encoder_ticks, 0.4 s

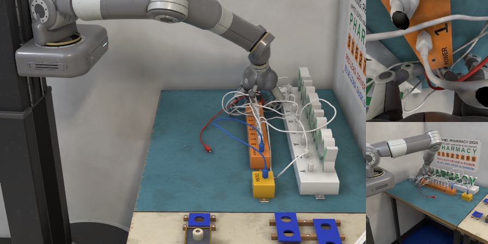R joints 23 79 58 88 130 -47 77, 651 249 825, 4 36 -93, -97 25 5, 8, tips 0 -17 157, 30 94 176, 0 14 160, -30 95 177. Torso joints 837. Base. Camera 751 -1593 1660, -18 88 -44, 98 18 -3
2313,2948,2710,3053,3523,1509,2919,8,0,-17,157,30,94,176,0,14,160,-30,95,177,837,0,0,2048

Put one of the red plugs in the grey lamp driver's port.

2312,2919,2727,3061,3550,1490,2929,0,0,-1,148,30,98,174,0,-11,143,-30,98,175,837,0,0,2048
